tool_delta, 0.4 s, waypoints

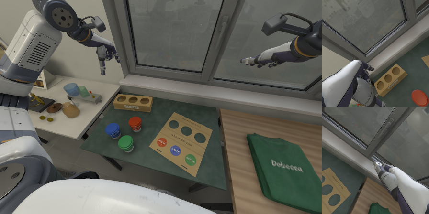R 323 214 315, 0 100 0, 28 0 96, 31, tips 61 101 76, 26 142 99, 5 151 104, -17 139 103, -39 119 90. L -223 231 462, 0 100 0, -28 0 -96, 72, tips 15 12 123, 15 -105 124, 6 -44 75, -10 -40 66, -21 -39 60. Base. Camera 1401, 0 74 68, 100 0 0

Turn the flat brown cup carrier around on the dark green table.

R497500503500500502499t495504499i500501498m499502498r499505495l500501498 L502500502500500500495t500493501i500510500m501500500r500500501l500500500 B500500500
